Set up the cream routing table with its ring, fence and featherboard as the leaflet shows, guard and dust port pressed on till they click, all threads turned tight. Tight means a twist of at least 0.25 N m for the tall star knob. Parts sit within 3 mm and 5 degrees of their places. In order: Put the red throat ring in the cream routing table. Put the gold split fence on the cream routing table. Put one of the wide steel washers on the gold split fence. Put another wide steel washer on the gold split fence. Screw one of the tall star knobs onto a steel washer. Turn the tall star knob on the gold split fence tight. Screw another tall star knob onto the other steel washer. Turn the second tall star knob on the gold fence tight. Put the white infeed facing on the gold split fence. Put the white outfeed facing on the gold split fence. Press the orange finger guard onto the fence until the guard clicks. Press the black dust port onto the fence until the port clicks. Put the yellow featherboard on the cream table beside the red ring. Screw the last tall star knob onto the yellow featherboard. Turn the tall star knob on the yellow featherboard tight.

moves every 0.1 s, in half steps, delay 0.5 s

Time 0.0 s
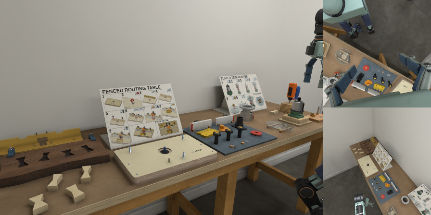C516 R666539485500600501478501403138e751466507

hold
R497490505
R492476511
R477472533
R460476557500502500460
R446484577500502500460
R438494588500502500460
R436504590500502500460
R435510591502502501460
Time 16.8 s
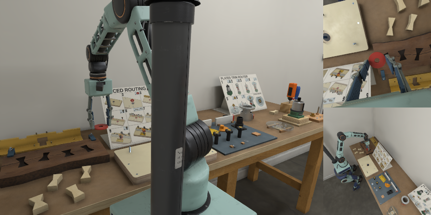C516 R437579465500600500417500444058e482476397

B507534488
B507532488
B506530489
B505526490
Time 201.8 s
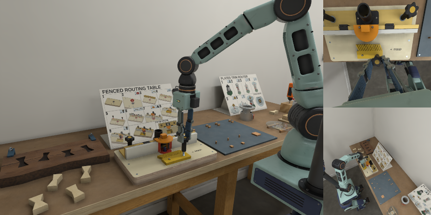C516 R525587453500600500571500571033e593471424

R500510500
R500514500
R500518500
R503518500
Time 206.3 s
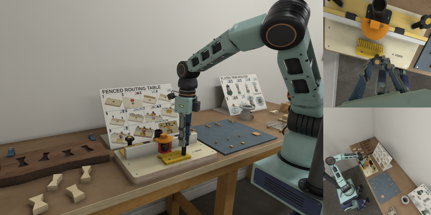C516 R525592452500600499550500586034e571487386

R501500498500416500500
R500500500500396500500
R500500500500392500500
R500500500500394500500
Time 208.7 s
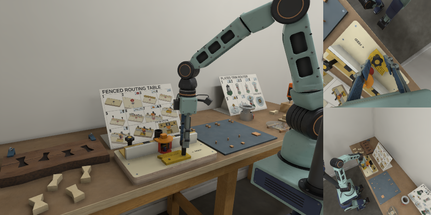C516 R525591453500600500518500402049e588472417

R499500502500402500500
R500500500500438500500
hold
R500500500500498500500
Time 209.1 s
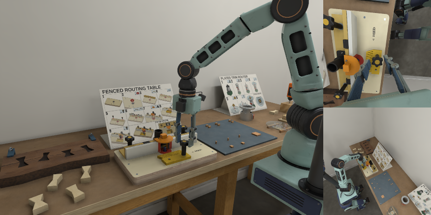C516 R525591453500600500584500445049e589472420

hold
R500502500500500500460
R500500500500500500460
R500500500500500500460
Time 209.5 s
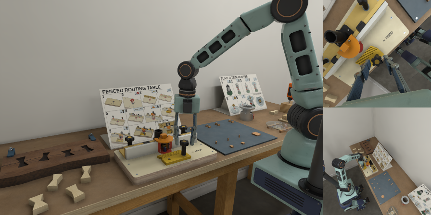C516 R525591452500600500600500499049e590471422

R500500500500500500460
R502500501500500500466
hold
R500500500500508500500
R500500500500546500500
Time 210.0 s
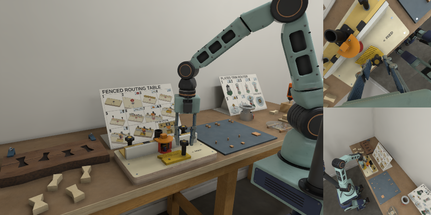C516 R525591452500600500600500499037e590471422

R500500500500588500500
R502500501500606500500e494502484
R502500501498608499500
R502500501498610499500
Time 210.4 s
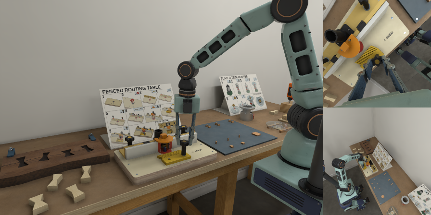C516 R525591452500600500600500499033e590471422

R502500501498608499500
R502500501498610499500
R502500501498610499500
R502500501498606499500e492504480
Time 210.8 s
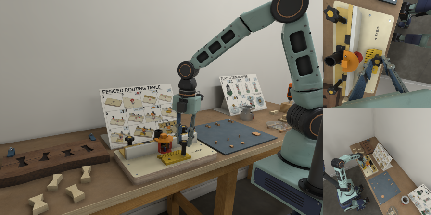C516 R525591452500600500579500439033e589471420

R502500501498610499500
R502500501497610500500
R502500501497610500500
R502498501497608500500e491504479
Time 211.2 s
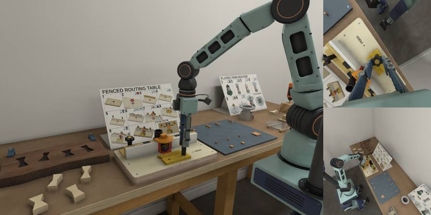C516 R525591452500600500510500400033e588472417

R502498501499606502500
R502498501499610502500
R502498501499608502500
R502498501499608502500e488510472
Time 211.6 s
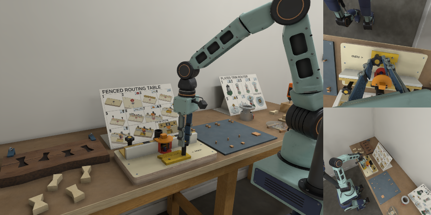C516 R525591452500600500433501426033e587473413

R502498501499610502500
R500498500499608502500
R499498502499608502500
R499498502500608500500e480520459
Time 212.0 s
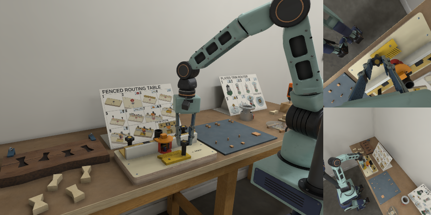C516 R525592452501600500400501498033e584474409

R499498502500610500500
R499496502500608500500
R500496503500608500500e475530453
R500496503500610500500
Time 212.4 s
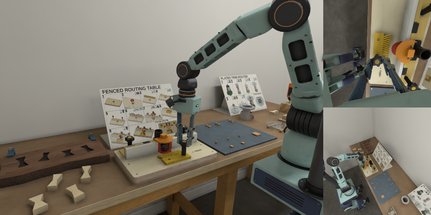C516 R525592452501600500430501571033e581477402

R499496502500608500500
R500496503500608500500e462554446
R499496504502602501500e446584430
R499496504502562501500e455572446
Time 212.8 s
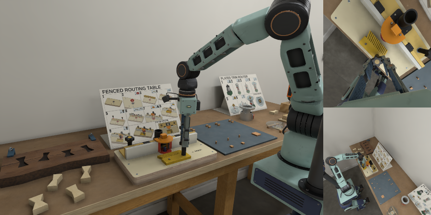C516 R525592452501600499505501600033e576481393

R498498503502522501515e477540474
hold
hold
hold
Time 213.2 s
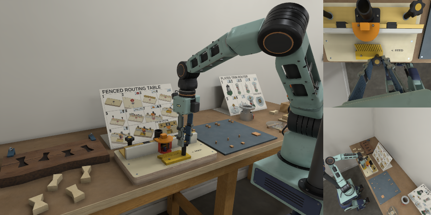C516 R525592452501600499576500565033e569491383

R502500501500492500500
R502500501500452500500
R501500498501412498500
R501500498501394498500e525458527
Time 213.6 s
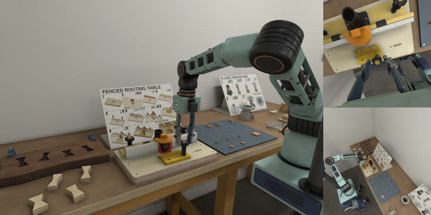C516 R525592453500600500587500549049e562501376

R500500500500390500500
R500500500500390500500
R500500500500390500500
R501500498500388500500
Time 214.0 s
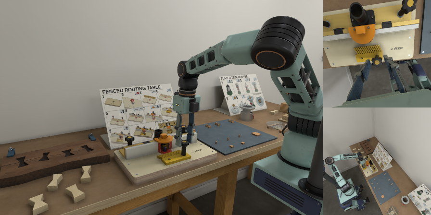C516 R525592453500600500572500569049e564499377

R500500500502388501500e528466540
R500500500502390501500
R501500498501392498500
R500500500500390500500
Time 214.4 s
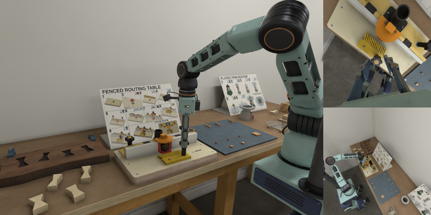C516 R525592452500600499498501600049e570489384

R500500500500390500500
R500498500500390500500e519484535
R500498500500390500500
R501500498500390500500
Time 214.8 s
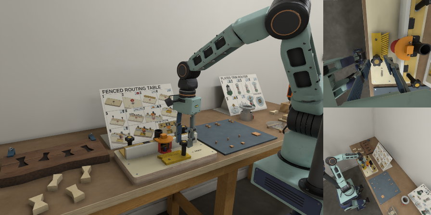C516 R525592453500600500424500565049e576481394

R500500500500388500500
R500500500500390500500e511492523
R500500500500390500500
R501502498500390500500
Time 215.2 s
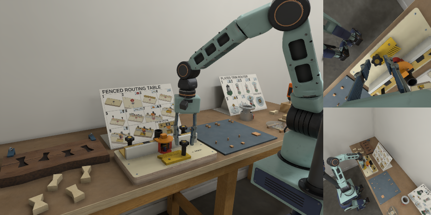C516 R525592453500600500401500488049e581476403

R500500500502390501500
R500500500502390501500
R500500500500392500500e505498513
R500500500500392500500
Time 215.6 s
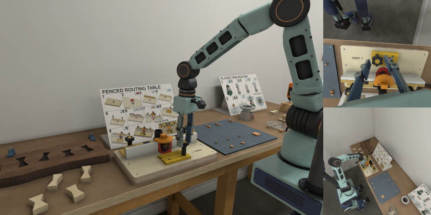C516 R525592453500600500444500417049e584474409

R501500498500390500500
R500500500500390500500
R500500500500390500500
R500500500500390500500e503498510
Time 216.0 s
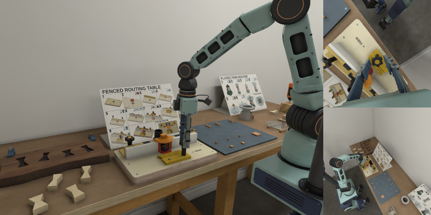C516 R525592452500600500524500403049e587472415

R500500500502390501500
R498500499502390501500
R500500500500398500500
R500500500500434500500
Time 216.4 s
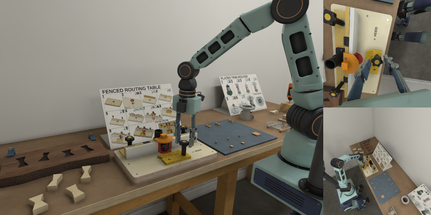C516 R525592453500600500588500453049e588472418

hold
hold
hold
R500500500500500500460
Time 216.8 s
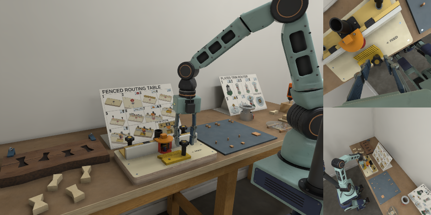C516 R525592452500600500595500532049e589471421

R500500500500500500460
R500500500500500500460
R500500500500500500460
hold
hold
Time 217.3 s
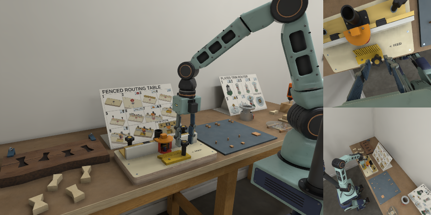C516 R525592453500600500587500549049e590471422

R500500500500508500500
R500500500500546500500
R500500500498588499500e495502487
R502500501498608499500
